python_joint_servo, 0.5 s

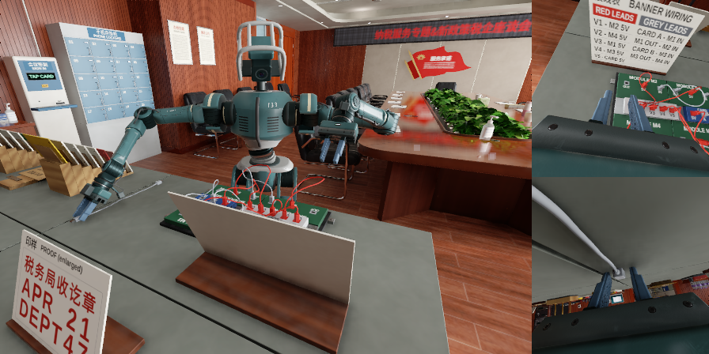R joints 81 83 -114 82 -146 19 -107, 498 -625 16, 69 -31 -66, 40 92 -1, 33. L joints 69 76 -50 124 -101 67 25, 480 271 268, 66 -29 -70, -40 -92 0, 30. Torso joints 357. Base. Camera 1227 173 512, -92 -12 -38, -12 99 -1
right.servo_j([1.413, 1.450, -1.996, 1.437, -2.552, 0.337, -1.868])
right.gripper.move(0.033)
left.servo_j([1.211, 1.329, -0.875, 2.171, -1.769, 1.166, 0.432])
left.gripper.move(0.030)
torso.move(0.357)
base.move(0.000, 0.000, 0.000)

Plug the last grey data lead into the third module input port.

right.servo_j([1.413, 1.450, -1.996, 1.436, -2.548, 0.336, -1.872])
right.gripper.move(0.000)
